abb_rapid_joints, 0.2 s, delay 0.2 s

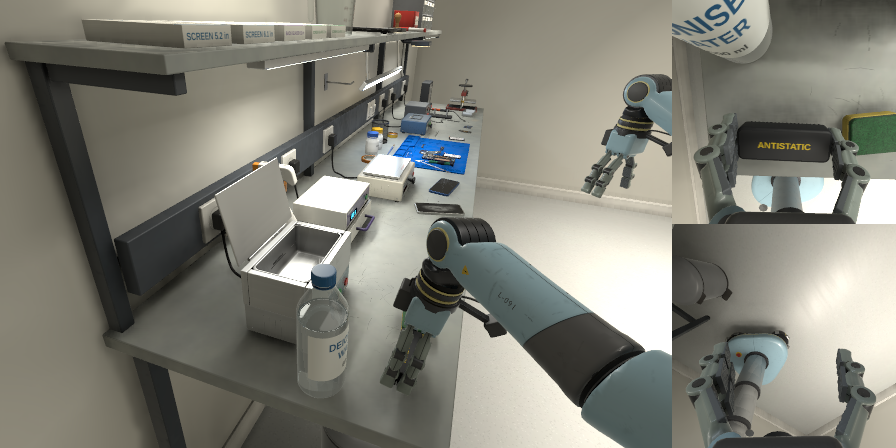R joints 30 0 86 0 -115 0, 515 -241 969, 0 0 -100, 0 -100 0, 104. L joints -6 29 100 19 -85 50, 371 427 837, 15 15 -98, 71 -71 0, 93. Torso joints 573. Camera 28 723 1308, 79 -39 -47, -42 -91 4
T_ROB_R: MoveAbsJ [29.6,0.0,86.1,0.0,-115.2,0.0], vmax, fine, tool0;
T_ROB_R: g_MoveTo 104.0;
T_ROB_L: MoveAbsJ [-5.8,28.6,100.2,19.1,-84.9,50.0], vmax, fine, tool0;
T_ROB_L: g_MoveTo 92.9;
Set_torso [572.5];

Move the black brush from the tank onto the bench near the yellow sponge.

T_ROB_R: MoveAbsJ [29.6,-0.1,86.0,-0.2,-115.2,0.0], vmax, fine, tool0;
T_ROB_L: MoveAbsJ [-5.8,26.3,95.7,17.1,-80.8,48.4], vmax, fine, tool0;
T_ROB_L: g_MoveTo 80.8;
